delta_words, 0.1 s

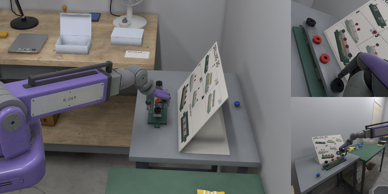R 58 938 1282, -1 100 -1, 85 1 53, 22, tips 15 19 122, 15 76 123, 6 36 86, -8 32 78, -18 32 70. Base. Camera 1844, 1 57 82, 100 -1 0

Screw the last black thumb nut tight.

R right 1 up 1 near 1 tipaway 1 ccw 27 open 1t500500500i500500500m500501501r500499499l500500501 B500500500
